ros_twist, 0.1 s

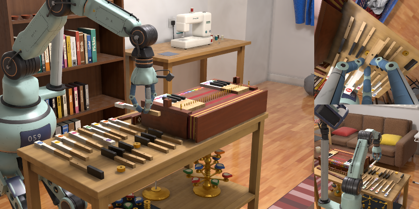R 555 126 151, 0 0 -100, 2 -100 0, 14, tips 0 -13 148, 13 9 147, -13 9 148. Base. Camera 1543 -866 602, -65 70 -30, 73 68 -1

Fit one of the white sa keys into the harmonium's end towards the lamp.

twist: {linear: {x: -0.080, y: 0.248, z: 0.063}, angular: {x: -0.02, y: 0.02, z: -0.04}}
gripper: {position: 0.000}
thumb: {thumb_x: 0.000, thumb_y: 0.000, thumb_z: 0.000}
index: {index_x: 0.000, index_y: 0.000, index_z: 0.000}
middle: {middle_x: 0.000, middle_y: 0.000, middle_z: 0.000}
cmd_vel: {linear: {x: 0.000, y: 0.000}, angular: {z: 0.00}}
